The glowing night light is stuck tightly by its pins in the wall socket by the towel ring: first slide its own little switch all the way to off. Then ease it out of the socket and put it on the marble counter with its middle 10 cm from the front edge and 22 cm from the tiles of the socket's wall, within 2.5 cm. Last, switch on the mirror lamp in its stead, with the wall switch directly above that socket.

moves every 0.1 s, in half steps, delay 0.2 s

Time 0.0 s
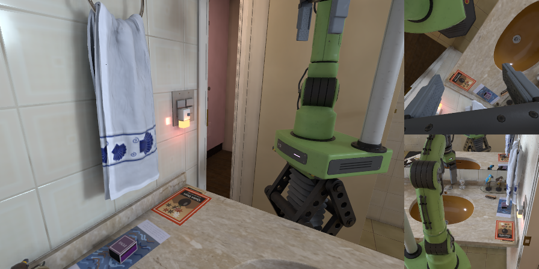C516 R566478384500600500520500402094e600433437

R501498504
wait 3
Re509500494
hold
hold
Re505500491
hold
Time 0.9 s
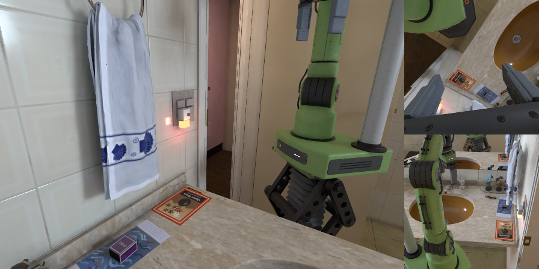C516 R565478384500600500520500402094e601433437

hold
Re503500492
hold
hold
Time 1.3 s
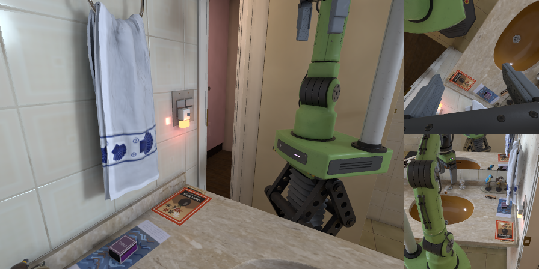C516 R565478384500600500520500402094e602433436

R492506507501502504460e504502494
R477516513501506508460
R455534522502514516460
R439546531503518523500
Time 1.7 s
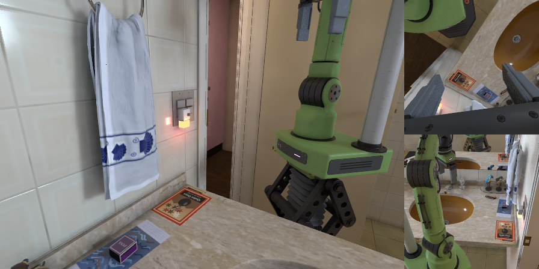C516 R565479384499600500520500402094e603433434

R425556539504522526500
R419560541505524528463
R416564542506526530500
R416564542506526532500
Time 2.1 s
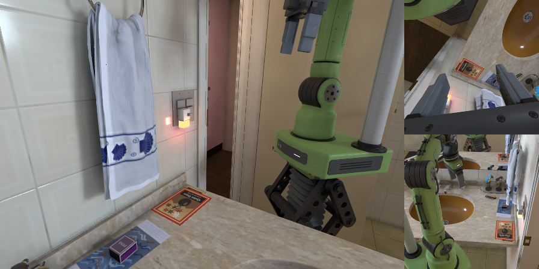C516 R553488389486599503508504400068e604433434

R416562542506524532500
R416562542506524532500
R416562542506526532500
R418562542506526530500
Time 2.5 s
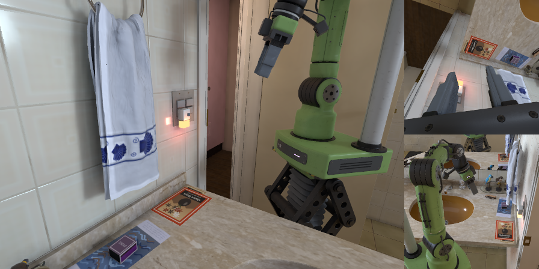C516 R536501397467594512489509401046e599433433

R418562544504524531500
R420560543504524533500
R420560543506524532500
R422560542506526530500
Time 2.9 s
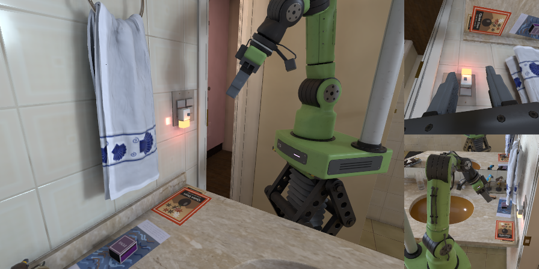C516 R519515405452584523469508405046e584435430

R424558541506524530500
R432552536505522528500
R451538528504516520500
R471522518501510514500
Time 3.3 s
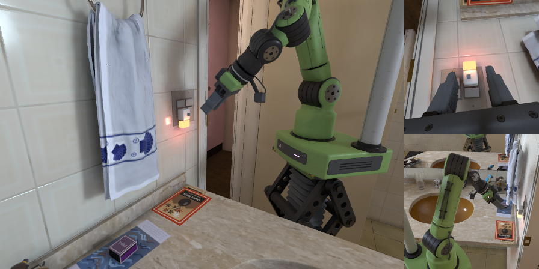C516 R502527414440572536452504412046e566444422

R487508512
hold
hold
R501500502
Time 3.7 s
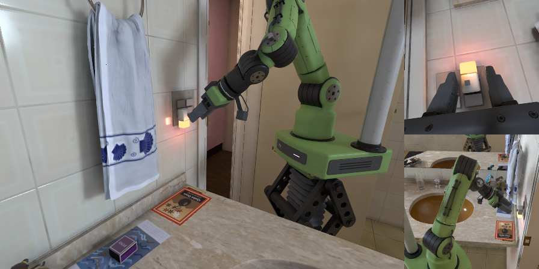C516 R495533417436565542445500416046e557450418

R499500503
R496500506
R489500511
R483502516
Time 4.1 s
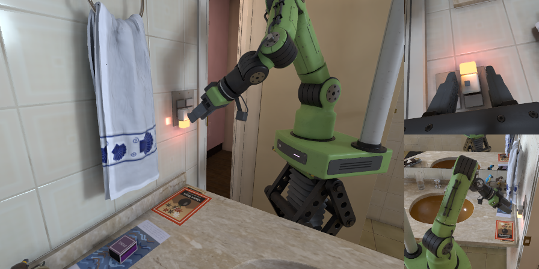C516 R495533417436564542445500416046e557451418

R477504518
R479504517
R486502512
R492500507
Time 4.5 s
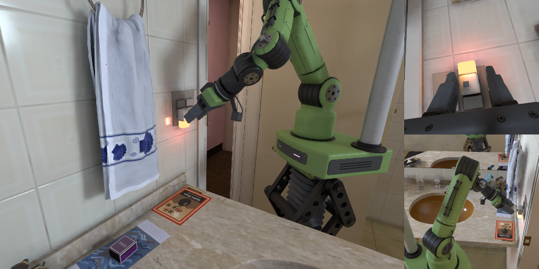C516 R491534420436564542445500416046e555452419

hold
hold
hold
hold
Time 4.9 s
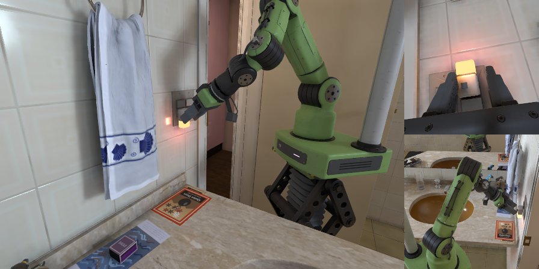C516 R489535421436564542445500416046e554452420

R503496503
R504496505
R504496505
hold
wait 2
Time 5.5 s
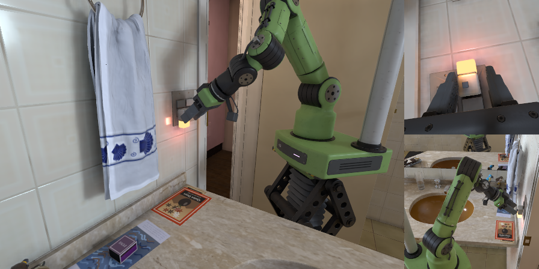C516 R489534421436564542445500416046e554452420

R499498496
R494498491
R491498488
R491498488
R493498494
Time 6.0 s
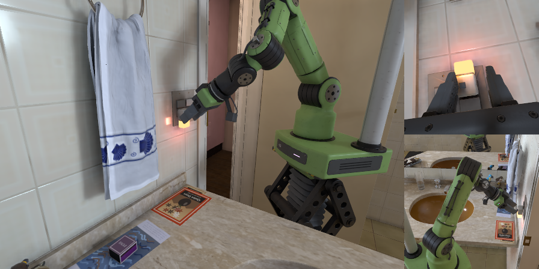C516 R488535420436565542445500417046e554452419

hold
hold
R508496510
R514494520
R513492532
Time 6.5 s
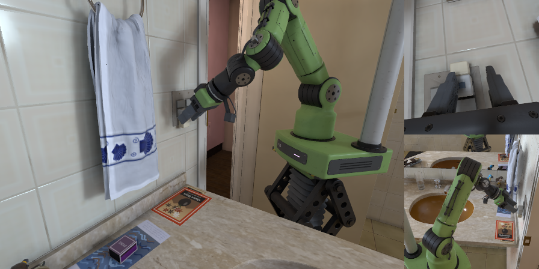C516 R487535419436564542445500417046e553454418

R505492535
R493494531
R482496525
R486498514
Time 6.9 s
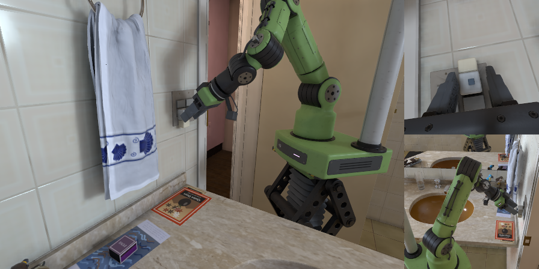C516 R489534423436564542445500416046e555451421

R496498506
hold
R503496501500500500460
R501496502500500500460
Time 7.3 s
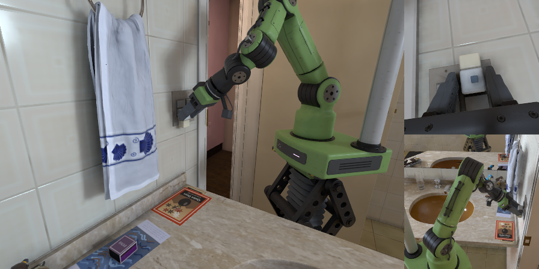C516 R486534426436565542445500416046e554451423

R501498504500500500460
hold
R503498503500502500461
hold
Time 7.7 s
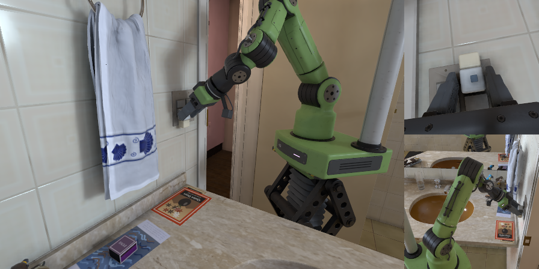C516 R486533426436564542445500416038e554451423

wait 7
R507498501
R510498498
R516498496
R520498492500500500500
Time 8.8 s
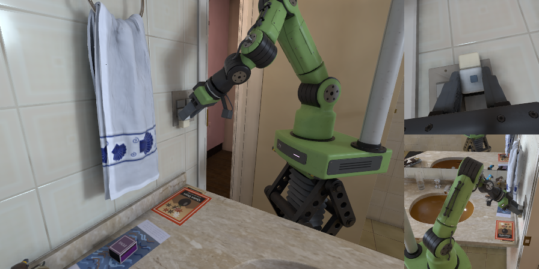C516 R486533426436564542445500417035e554451423

R526498490
R531498485
R539498480
R550496474
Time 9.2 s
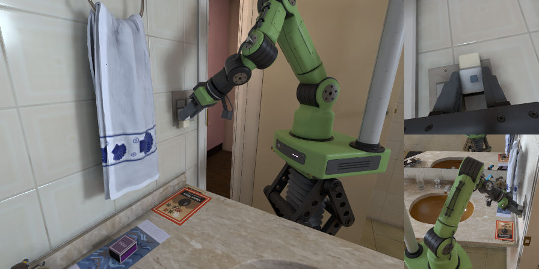C516 R486534426435563542445500416035e555451422

R554496468
R549496472
R517498489
hold
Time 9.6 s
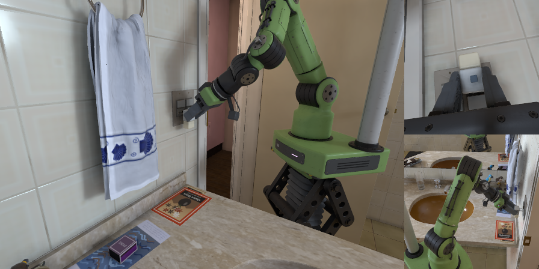C516 R492533423436564542445500416035e557450420

R491502506
hold
R504498500
R510506494
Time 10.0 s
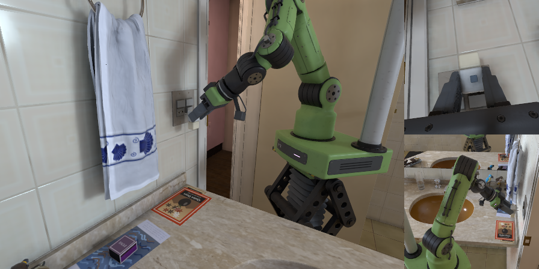C516 R494534421436564542445500417035e557450419

R513518484
R520538470
R529556454
R537570442e488550423
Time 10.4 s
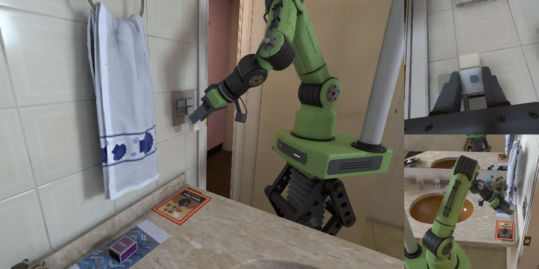C516 R495535419436564542445500417035e556451417

R539576437e497556413
R543578435e508560408
R542578438e509564415
R542578438e516568416
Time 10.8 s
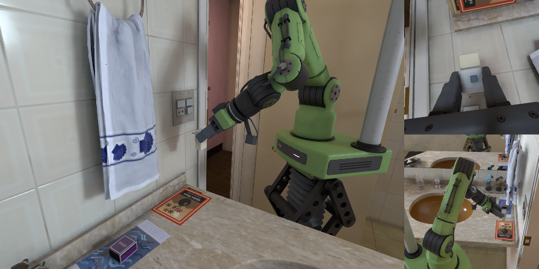C516 R501549408436564542445500417035e554461403

R541578436e524570419
R541578436
R541578436
R536576445
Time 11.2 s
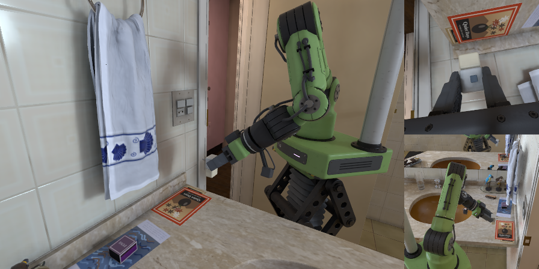C516 R510566394436564543445500417035e557475385

R531572453e529570454
R519562473e528560463
R509552490e518548475
R503536501
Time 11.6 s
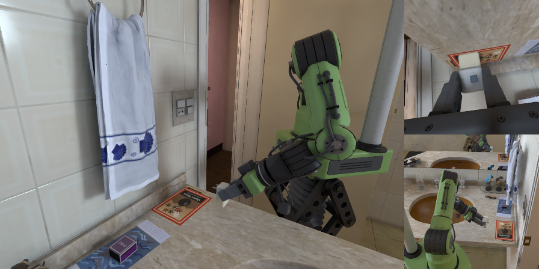C516 R517582382436564543445501417035e562491374

R501522502
R501508502
hold
hold
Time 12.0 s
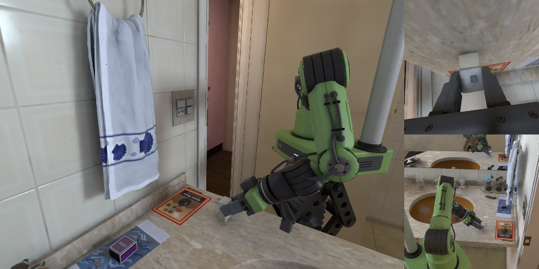C516 R518591381436564543445500417035e565498370

R503500501499500498519
hold
hold
hold
hold
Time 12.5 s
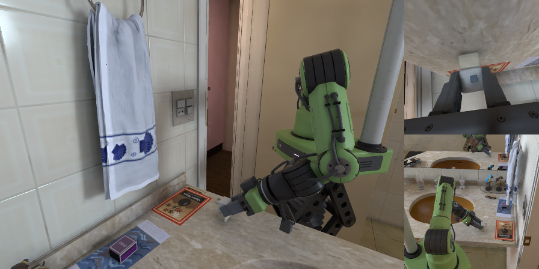C516 R518591381436564543445500417035e565499370

hold
hold
hold
R501484504
R501468504
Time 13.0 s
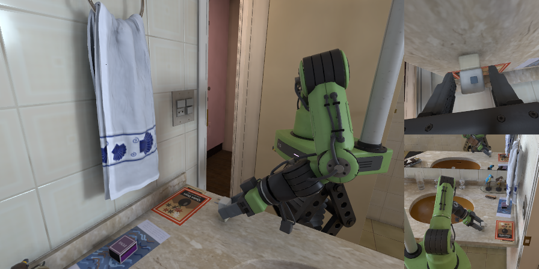C516 R518591381436564542445500417054e565499370

R501440504
R499418507498500501460
R491406525500500500460
R480404547500502500460
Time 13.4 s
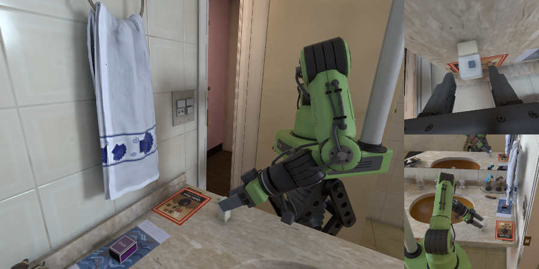C516 R518583381436564542445500416054e565493371

R470410564
R466416570
R465420574500500500460
R465422574500500500472
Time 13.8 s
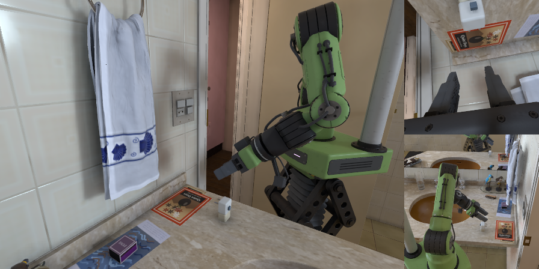C516 R513564390436565542445500417035e563475381

R463422575
R463420575
R465418574
R465420574
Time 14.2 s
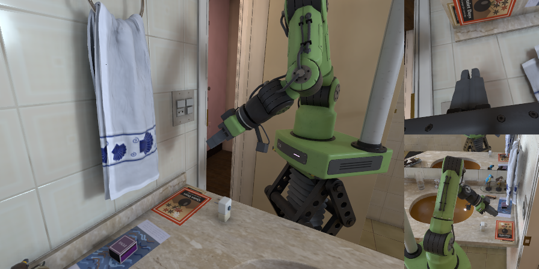C516 R505548405436565542445500417000e562460395

R464426572
R463430569
R461446559
R461464548
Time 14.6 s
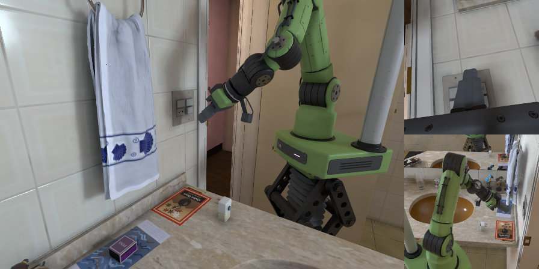C516 R498533420436565542445500417000e565448411

R466480533
R475488523
R486494514
hold
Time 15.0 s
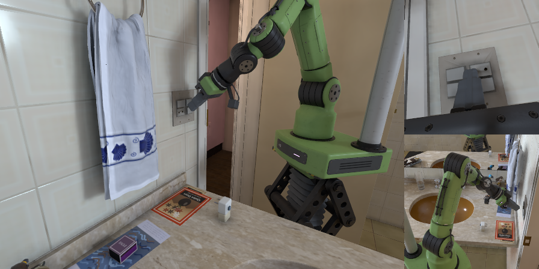C516 R490526428436565542445500417000e566444419

hold
hold
R494498507
R487498512
R483498516
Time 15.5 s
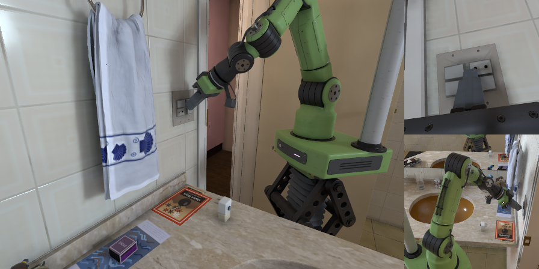C516 R488526429436565542445500417000e565445419

R481498516
hold
R484500513501500502500
hold
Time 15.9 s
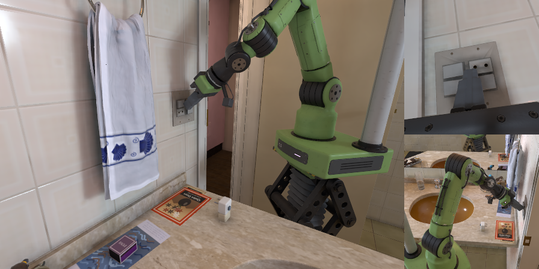C516 R487526430437565542445500417000e564445420

hold
R494500507
R507498497501500502540
R533494480501500502540
R561488463500500500540
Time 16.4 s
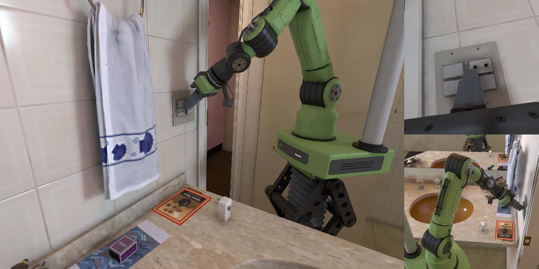C516 R487526430436565542445500417000e564445420

R576480452500500500540
R575478455501500502540
R554484468500502500540
R534490482500502500540
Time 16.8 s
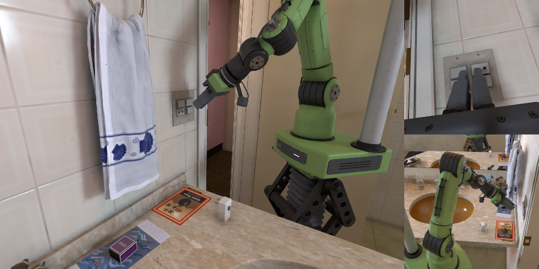C516 R498524423436564542445500416018e570443418

R515494494500500500540
R506496500500500500540
hold
hold
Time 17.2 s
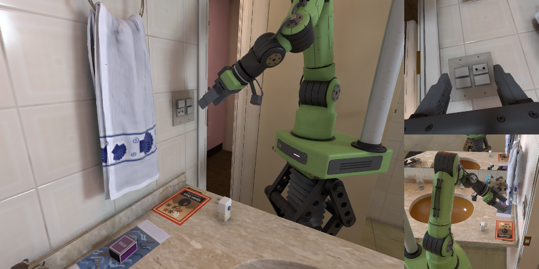C516 R504522419436564542445500416075e575441416

hold
hold
hold
hold
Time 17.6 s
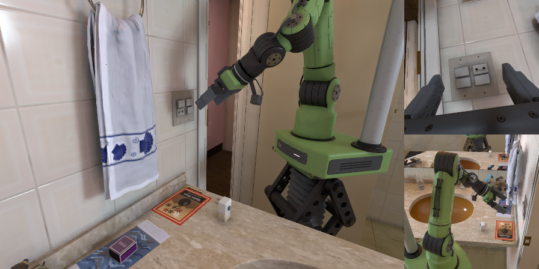C516 R504522419436564542445500417094e575441416

hold
hold
hold
hold
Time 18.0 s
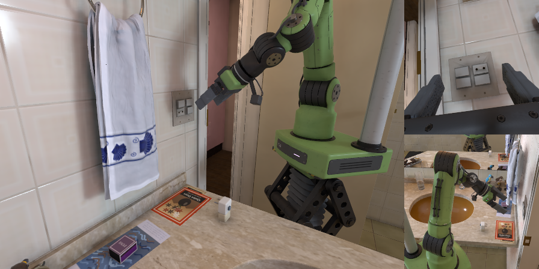C516 R504522419436564543445500417094e575441416

hold
hold
hold
hold
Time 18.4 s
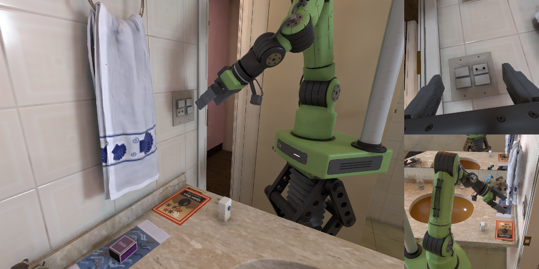C516 R504522419436564543445500417094e575441416

done
